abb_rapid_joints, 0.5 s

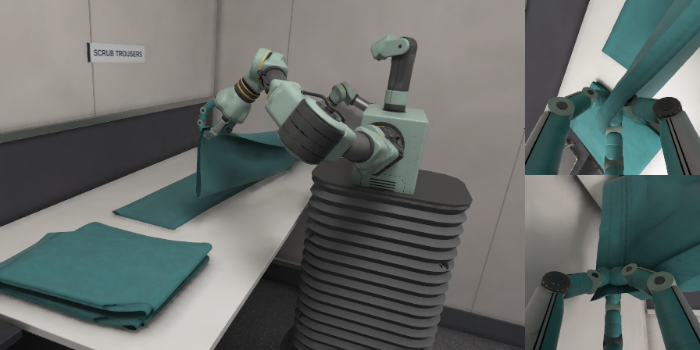R joints 132 103 -108 105 -138 91 118, 405 -663 976, 61 -28 -75, 70 63 34, 0, tips 0 -9 143, 6 -1 140, -8 6 142. L joints 132 72 -100 128 114 -95 141, 468 330 1087, 67 -5 -74, -44 -83 -34, 0, tips 0 9 144, 10 -4 144, -4 1 140. Torso joints 259. Base. Camera 21 1204 1299, 29 -91 -31, -94 -33 8
T_ROB_R: MoveAbsJ [131.6,103.2,-107.7,105.0,-138.2,91.4,118.4], vmax, fine, tool0;
T_ROB_R: g_MoveTo 0.3;
T_ROB_R: Set_thumb [0.0,-9.2,142.5];
T_ROB_R: Set_index [5.5,-1.1,140.2];
T_ROB_R: Set_middle [-7.9,5.5,142.4];
T_ROB_L: MoveAbsJ [131.9,72.1,-99.6,127.9,114.4,-95.4,141.2], vmax, fine, tool0;
T_ROB_L: g_MoveTo 0.0;
T_ROB_L: Set_thumb [0.0,9.3,143.8];
T_ROB_L: Set_index [10.0,-4.0,144.4];
T_ROB_L: Set_middle [-3.7,0.7,140.5];
Set_torso [258.6];
Set_base [0.0,0.0,0.0];

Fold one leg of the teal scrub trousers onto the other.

T_ROB_R: MoveAbsJ [131.3,100.4,-109.9,102.9,-137.4,88.7,121.5], vmax, fine, tool0;
T_ROB_R: g_MoveTo 26.2;
T_ROB_R: Set_thumb [0.0,12.8,127.0];
T_ROB_R: Set_index [-21.2,-12.2,117.2];
T_ROB_R: Set_middle [21.3,-12.8,115.5];
T_ROB_L: MoveAbsJ [128.1,70.8,-100.2,125.8,110.3,-92.3,139.3], vmax, fine, tool0;
T_ROB_L: g_MoveTo 31.4;
T_ROB_L: Set_thumb [0.0,-15.9,125.8];
T_ROB_L: Set_index [-24.9,14.7,112.5];
T_ROB_L: Set_middle [23.2,13.3,115.6];
